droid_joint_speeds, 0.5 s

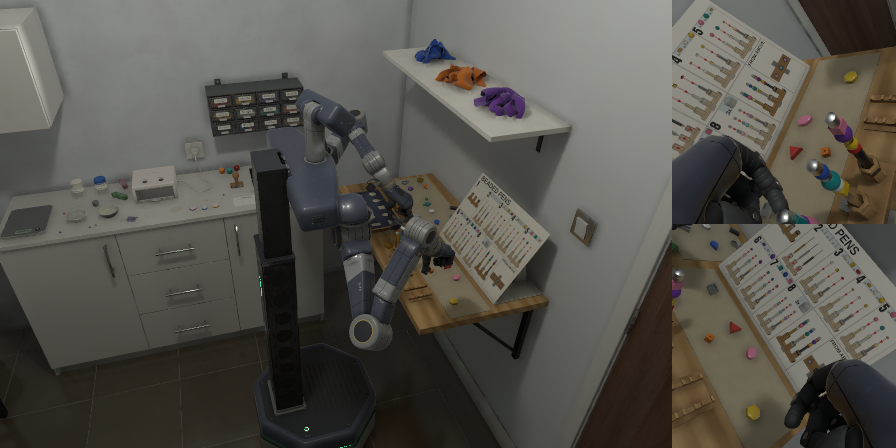R joints 92 62 -49 129 92 -101 -2, 320 -291 1066, 0 0 -100, 87 49 0, 13, tips 17 27 106, 18 66 108, 6 43 74, -10 40 66, -21 39 59. L joints 40 100 -85 131 70 -66 59, 346 30 1027, 0 0 -100, -76 65 0, 1, tips 18 -34 106, 19 -56 108, 6 -44 63, -10 -42 56, -22 -42 51. Torso joints 581. Base. Camera -297 -1358 2062, 23 79 -57, 96 -28 0

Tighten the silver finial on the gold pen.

[0.00, 0.00, 0.00, 0.00, 0.00, 0.00, 0.00, 0.86, 0.000, 0.000, 0.000, 0.000, 0.000, 0.000, 0.000, 0.000, 0.000, 0.000, 0.000, 0.000, 0.000, 0.000, 0.000, -0.01, -0.05, -0.08, 0.00, -0.10, 0.02, 0.02, 1.00, 0.000, 0.000, 0.000, 0.000, 0.000, 0.000, 0.000, 0.000, 0.000, 0.000, 0.000, 0.000, 0.000, 0.000, 0.000, 0.000, 0.000, 0.000, 0.000]
